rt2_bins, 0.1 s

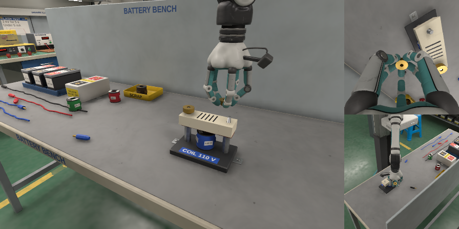R 577 -427 940, 0 0 -100, -21 98 0, 23, tips 0 -19 146, 18 -7 146, 11 16 145, -13 16 146, -18 -6 145. Base. Camera 95 -588 1128, 74 52 -42, 57 -82 -1

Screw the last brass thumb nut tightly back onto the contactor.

0 114 121 136 128 127 142 242 128 128 128 128 128 128 128 128 128 128 128 128 128 128 128 128 128 128
